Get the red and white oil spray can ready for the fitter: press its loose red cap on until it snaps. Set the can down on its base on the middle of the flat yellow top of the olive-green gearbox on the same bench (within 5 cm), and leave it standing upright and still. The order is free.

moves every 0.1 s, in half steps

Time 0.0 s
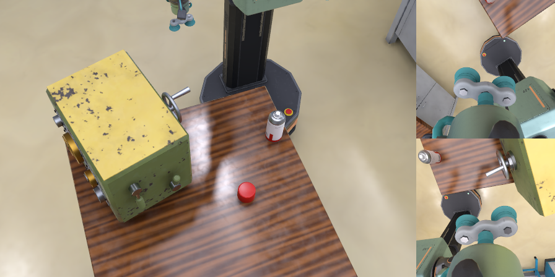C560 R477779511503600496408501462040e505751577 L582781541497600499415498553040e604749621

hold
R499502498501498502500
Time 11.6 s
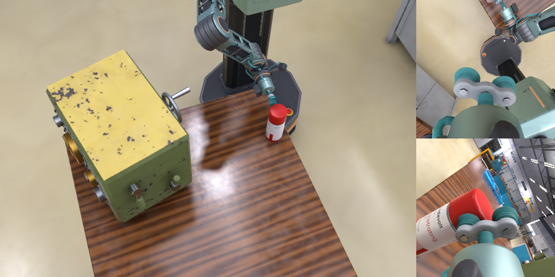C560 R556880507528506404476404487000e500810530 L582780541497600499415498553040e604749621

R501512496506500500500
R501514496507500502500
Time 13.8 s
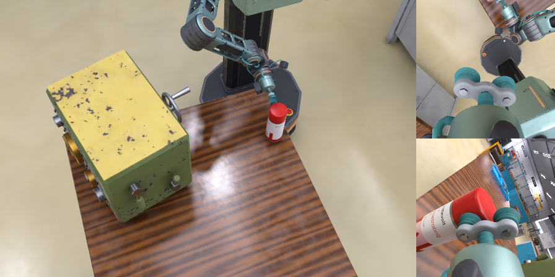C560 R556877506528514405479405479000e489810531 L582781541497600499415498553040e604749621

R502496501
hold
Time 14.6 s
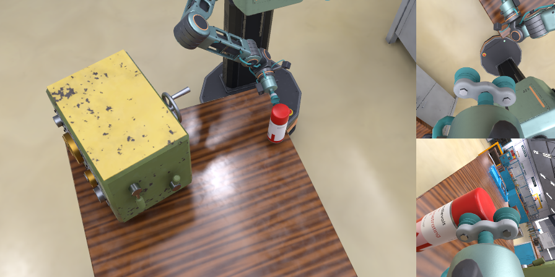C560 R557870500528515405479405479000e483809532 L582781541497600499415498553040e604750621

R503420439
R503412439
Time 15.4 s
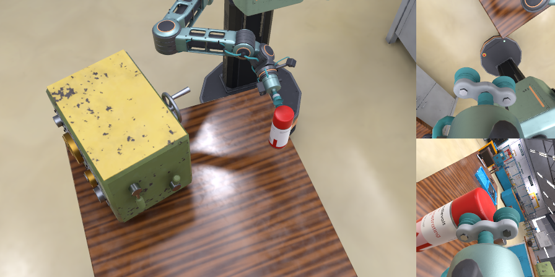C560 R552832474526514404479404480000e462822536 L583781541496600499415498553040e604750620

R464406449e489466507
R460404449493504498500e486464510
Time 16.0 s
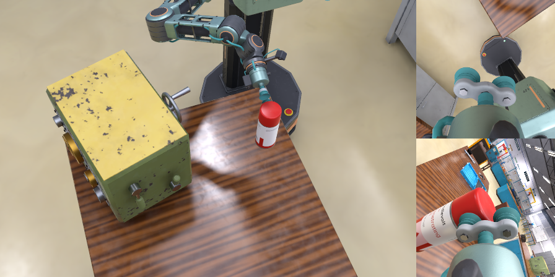C560 R539806460522514403477404482000e458811540 L582781541497600499415498553040e604749621

R423420475495506497500e472484520
R416426479495506497500e470486520
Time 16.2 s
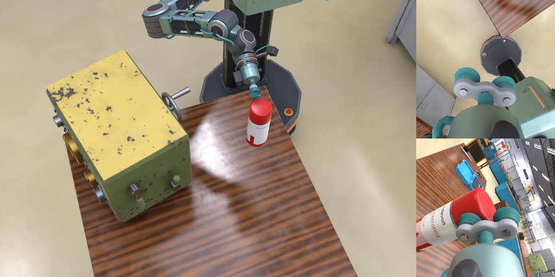C560 R529796456520514403477405482000e456809542 L582781541497600499415498553040e604749621

R410434487493508498500e465490524
R407440493493508498500e462494527
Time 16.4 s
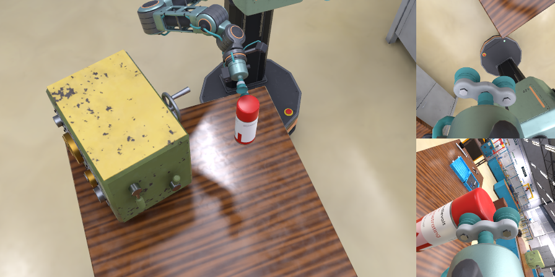C560 R519790455517514402476404483000e453807545 L582781541497600499415498553040e604749621

R401448501493506498500e456498530
R396454507494506500500e451502536
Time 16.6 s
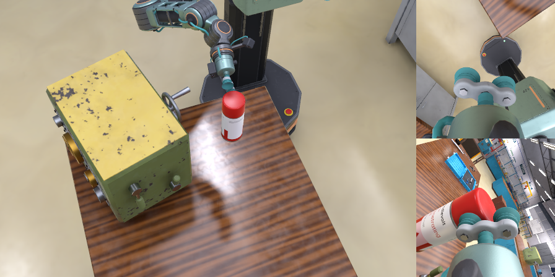C560 R511786455516513402476404483000e448807548 L582781541497600499415498553040e604749621

R393462511494506500500e450506538
R392470516494508500500e452510537
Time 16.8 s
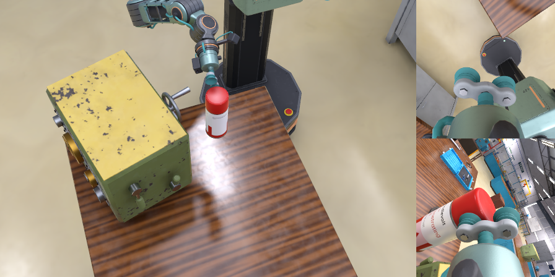C560 R500782456514513402476404484000e443807552 L582781541497600499415498553040e604749621

R394476520e454514537
R394480522495506497500e454518539
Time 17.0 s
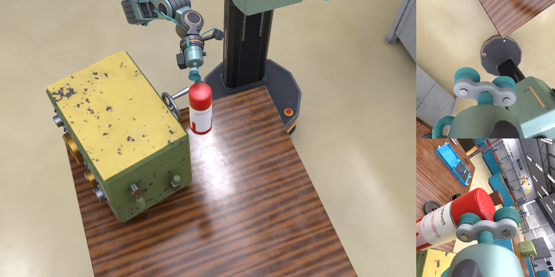C560 R486779458512513402476404484000e438808557 L582781541497600499415498553040e604749621

R393484524495506497500e453522543
R391490527496506499500e456520545
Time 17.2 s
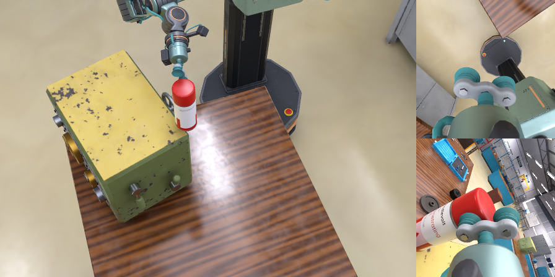C560 R474778461510514401475404484000e433810561 L582781541497600499415498553040e604749621

R390492529494506500500e458520544
R392496530494506500500e461526541
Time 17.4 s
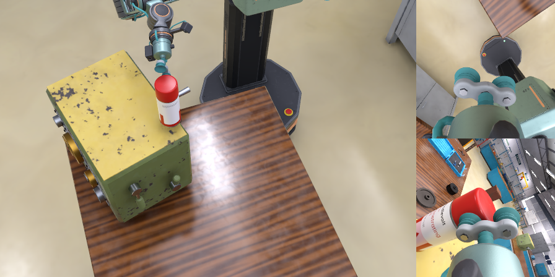C560 R463777464508514401475404485000e429812566 L582781541497600499415498553040e604750621

R394498530496506499500
R395502532
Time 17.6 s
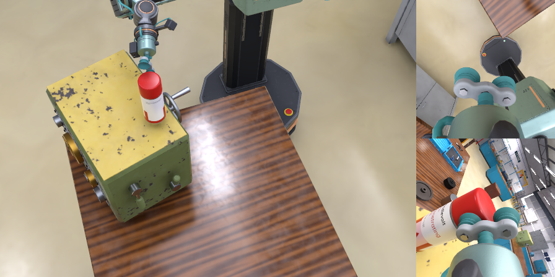C560 R451777467507514401475404485000e425815570 L582781541497600499415498553040e604749621

R397504531495504497500
R397506533494506500500
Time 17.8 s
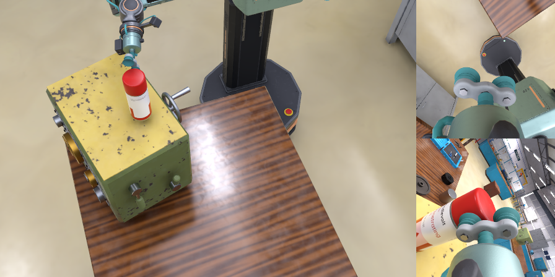C560 R440778470506514401474405485000e422817575 L582781541497600499415498553040e604749621

R405508531
R416510526496504499500
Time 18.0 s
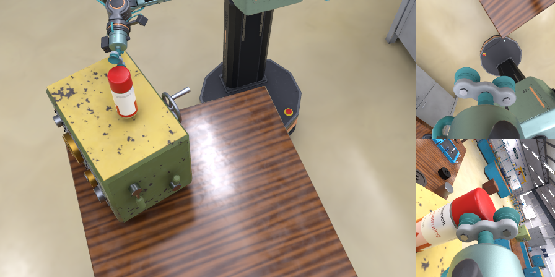C560 R433779473504514401475404486000e420820579 L582781541497600499415498553040e604749621

R433514522
R448516516496504499500
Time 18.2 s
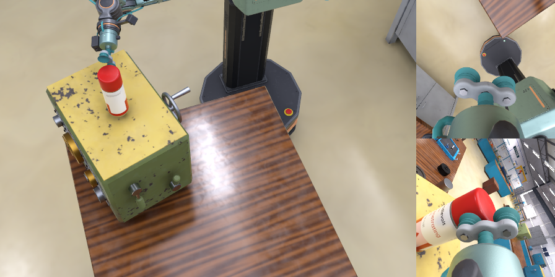C560 R424782476504514401474405485000e419822581 L582781541497600499415498553040e604749621

R468514511
R483512507
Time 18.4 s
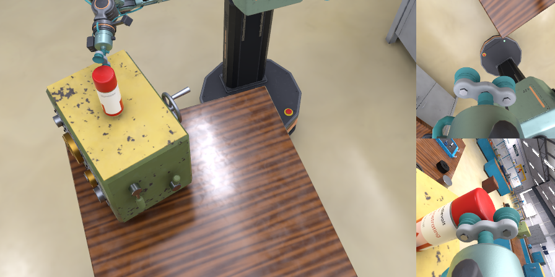C560 R421783477503514401474405485000e418823583 L582781541497600499415498553040e604749621

R495506503
hold
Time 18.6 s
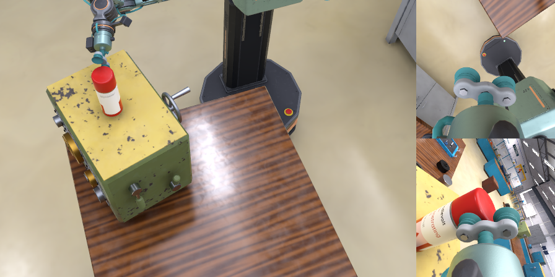C560 R420784477503514401474405485000e417824584 L582781541497600499415498553040e604749621

hold
hold
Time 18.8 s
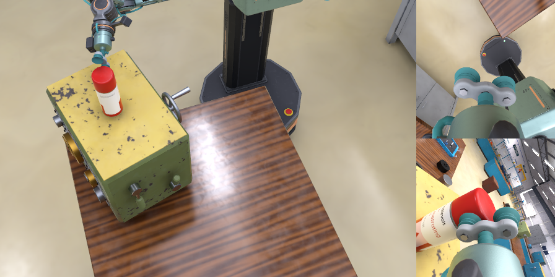C560 R420784477503514401474405485000e417824584 L582781541497600499415498553040e604749621

R500500500
R500502500
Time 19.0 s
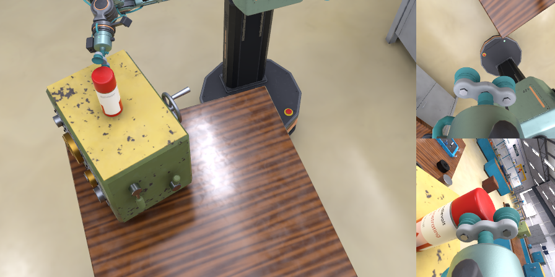C560 R420784477503514401474405485000e417824584 L582781541497600499415498553040e604749621

R501504502
R501504502
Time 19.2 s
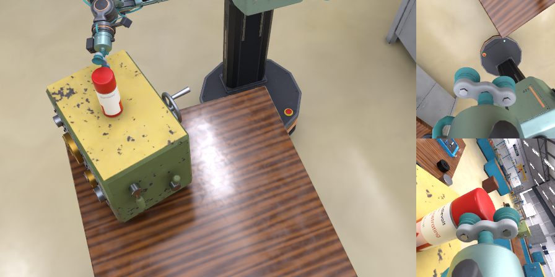C560 R420785477503514401474405485000e417825584 L582781541497600499415498553040e604749621

R500504500
R502504499
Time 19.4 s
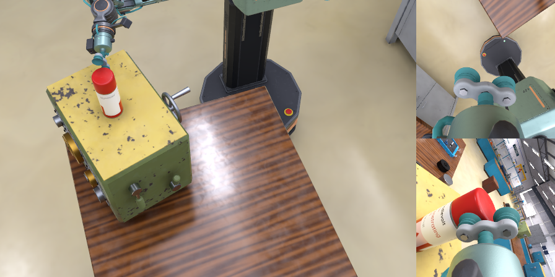C560 R420786477503514401474405485000e417825585 L582781541497600499415498553040e604749621

R502506501
R501506502
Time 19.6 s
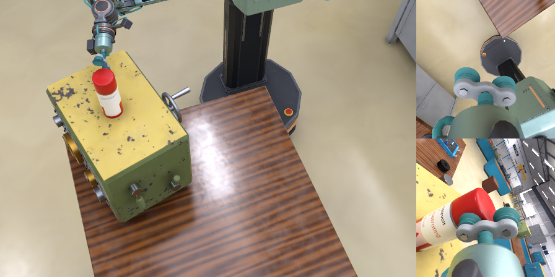C560 R420786477503514401474405486000e417826585 L582781541497600499415498553040e604749621

R501506502
R500498500
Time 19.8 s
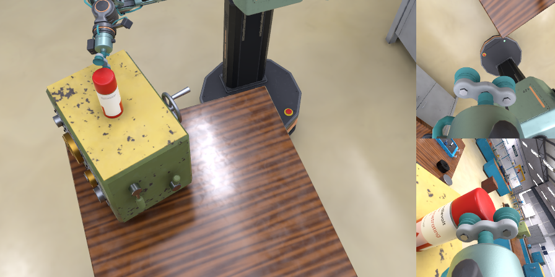C560 R420786477503513401474404486000e416826586 L582781541497600499415498553040e604749621

hold
hold
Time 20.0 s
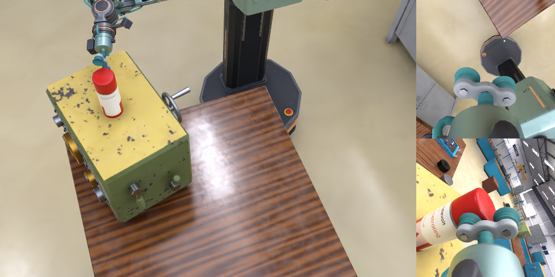C560 R420786477503514401474405485000e417826585 L582781541497600499415498553040e604749621

hold
hold
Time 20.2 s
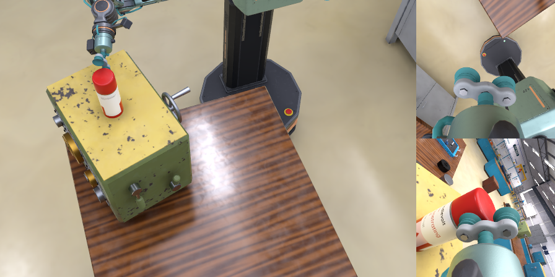C560 R420786477503514401474405485000e417826585 L582781541497600499415498553040e604749621

hold
R500500500500500500530
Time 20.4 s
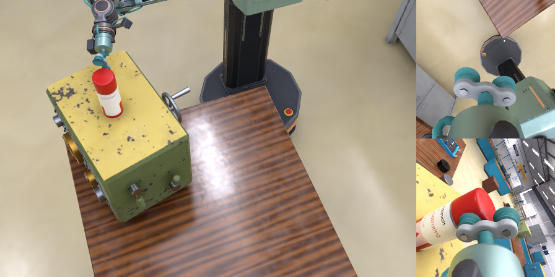C560 R420786477503515401474405485000e417826585 L582781541497600499415498553040e604749621

hold
hold
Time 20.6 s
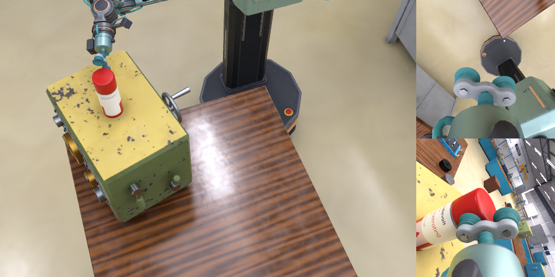C560 R420786477503516401474405484040e417825585 L582781541497600499415498553040e604749621

hold
R500500500
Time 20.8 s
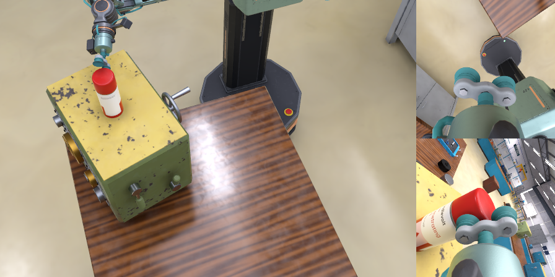C560 R420786477503515401474405485040e417825585 L582781541497600499415498553040e604749621

R501500502
R502500506
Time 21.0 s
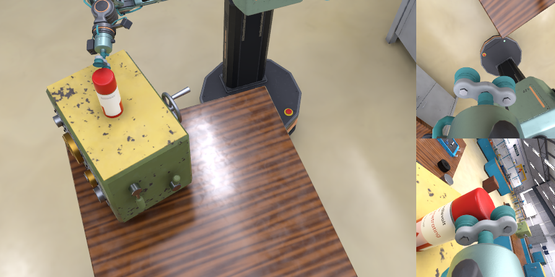C560 R420787477503514401474405485040e417826585 L582781541497600499415498553040e604749621

R500500515
R499498527
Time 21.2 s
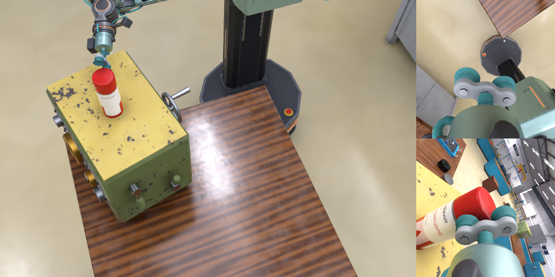C560 R420787479503514401474405485040e416826586 L582781541497600499415498553040e604749621

R499496544502500501500
R499494560504500501500
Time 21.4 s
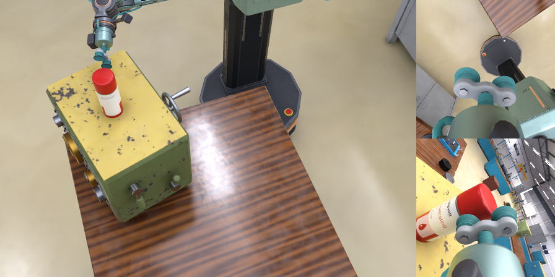C560 R420787482503515401474405485040e416827588 L582781541497600499415498553040e604749621

R498492577506500500500
R498490587506500500500
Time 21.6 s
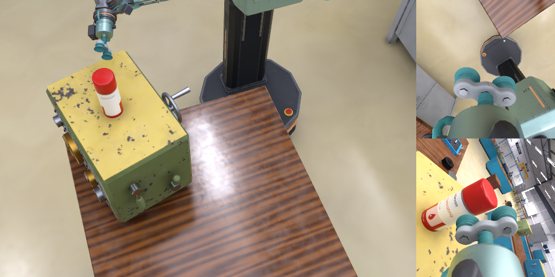C560 R420786490503517401474405483040e415829591 L582781541497600499415498553040e604749621

R499488589506500500500
R499488581508498500500
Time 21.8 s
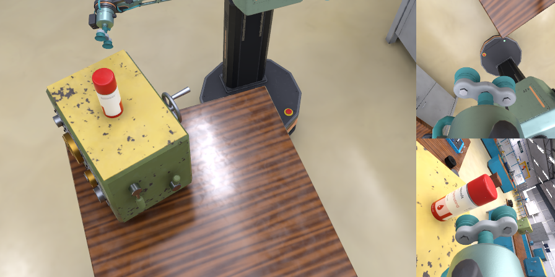C560 R419785502502519402475405481040e414831593 L582781541497600499415498553040e604749621

R497490561e497492513 Le499500498
R499492537506500498500e495486522 Le499500498
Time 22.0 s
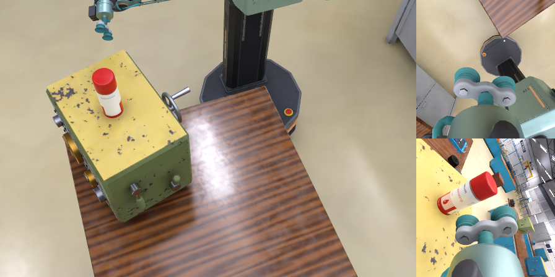C560 R419784507503521402475406479040e414830594 L582781541497600499415498553040e604749621

R502494524e496484524
R502494514502500501500e497488513 Le502496501
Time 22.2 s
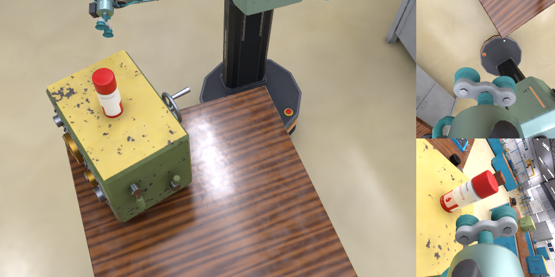C560 R419783510503522402474406478040e413829597 L582781541497600499415498553040e604749621

hold
hold
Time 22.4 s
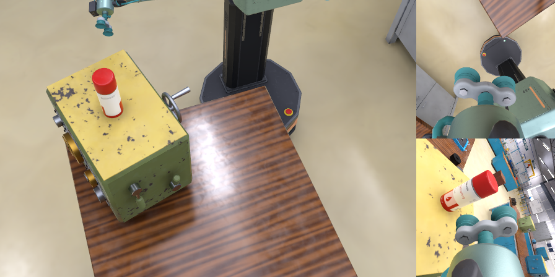C560 R419783510503522403475406478040e413828597 L582781541497600499415498553040e604749621

hold
hold
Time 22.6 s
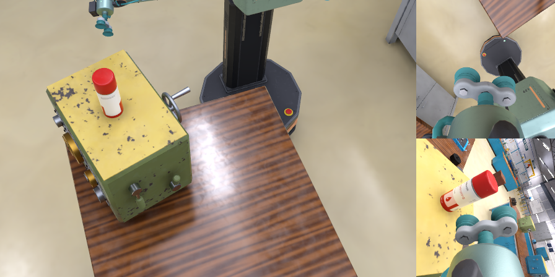C560 R419783510503522403475406478040e413828597 L582781541497600499415498553040e604749621

hold
hold
